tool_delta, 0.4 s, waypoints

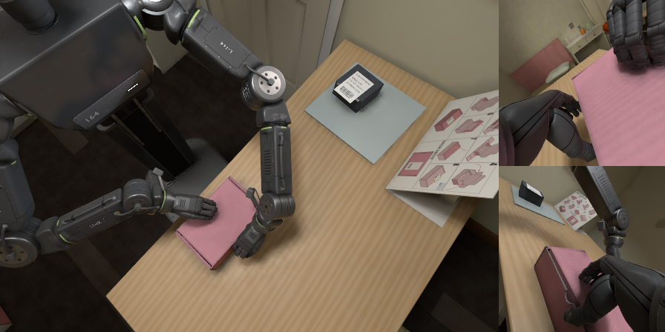R -205 799 181, 21 97 6, 97 -20 -16, 54, tips 13 6 105, 18 71 106, 3 74 105, -10 73 102, -23 74 92. L -81 836 86, -13 99 3, 63 6 77, 59, tips 15 -4 104, 17 -75 105, 3 -75 106, -11 -76 102, -22 -76 91. Base. Camera 1669, -8 93 35, 100 8 0

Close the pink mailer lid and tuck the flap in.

R500497510507497501499t500500500i500501499m500496500r500500500l500500500 L500500500499500498499t499500500i500500500m500500500r500501500l499498499 B500500500
